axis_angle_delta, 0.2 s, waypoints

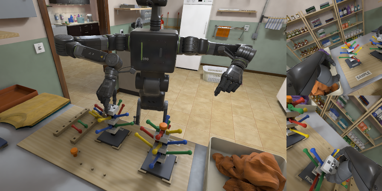R 417 -163 208, -1 -1 -100, 99 -13 -1, 39, tips 19 10 124, 14 84 125, 6 45 63, -10 41 57, -21 38 54. L 361 326 313, 15 -39 -91, -93 26 -26, 18, tips 15 -24 124, 16 -70 125, 6 -44 74, -10 -40 66, -22 -39 60. Base. Camera 1015 83 644, -86 -12 -50, -15 99 2

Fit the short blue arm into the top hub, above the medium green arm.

right position: -0.1 -0.5 1.0; gripper: 4.7; thumb: -0.3 -0.5 0.0; index: 0.1 0.5 0.0; middle: 0.0 -0.1 0.9; ring: 0.0 -0.1 0.6; little: 0.0 0.1 0.4
left position: 0.0 0.0 0.0; gripper: 1.8; thumb: 0.0 0.0 0.0; index: 0.0 0.0 0.0; middle: 0.0 0.0 0.0; ring: 0.0 0.0 0.0; little: 0.1 0.0 -0.1
base: 0.0 0.0 0.0
